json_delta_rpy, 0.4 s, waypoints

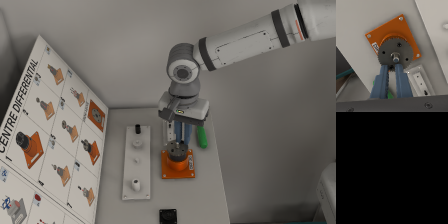R 567 -53 78, 0 1 -100, 94 -35 0, 10. Base. Camera 595 675 794, 1 -76 -65, -100 0 -2

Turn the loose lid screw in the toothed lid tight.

{"arm": {"position": {"x": 3.9, "y": -0.9, "z": 0.3}, "rotation": {"roll": -0.2, "pitch": -0.3, "yaw": 31.5}, "grip": 0.02}}
